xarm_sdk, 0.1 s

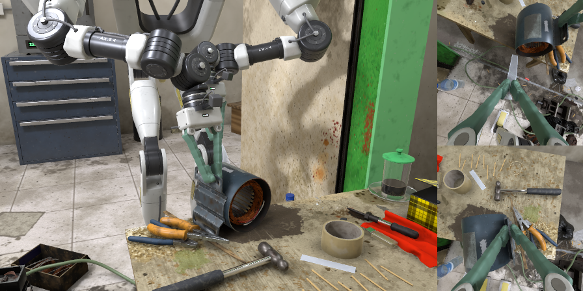R 615 -45 144, 42 8 -90, 33 -94 7, 2. L 357 50 157, 46 1 -89, 22 -97 10, 0. Camera 1376 -292 486, -90 31 -32, 33 95 0
right.set_servo_cartesian([614.7, -45.2, 143.6, 175.3, -25.1, 21.3])
right.set_gripper_position(13)
left.set_servo_cartesian([357.3, 49.6, 157.1, 173.3, -26.5, 15.5])
left.set_gripper_position(3)

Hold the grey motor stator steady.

right.set_servo_cartesian([614.9, -44.2, 143.6, 175.3, -25.0, 21.4])
right.set_gripper_position(0)
left.set_servo_cartesian([361.8, 0.2, 156.2, 173.2, -25.5, 15.6])
left.set_gripper_position(0)
